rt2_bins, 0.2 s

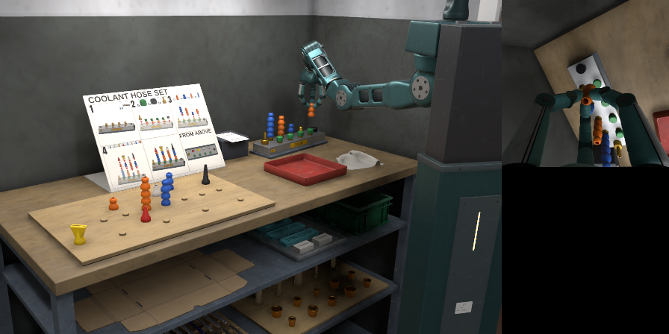R 729 117 163, 19 -9 -98, -89 39 -21, 13, tips 0 -13 151, 14 8 151, -13 7 152. Base. Camera -1176 791 548, 93 -21 -31, -22 -98 2

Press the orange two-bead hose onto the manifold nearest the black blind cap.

0 141 143 118 128 128 143 221 128 127 129 128 128 128 128 128 129 128 128 128
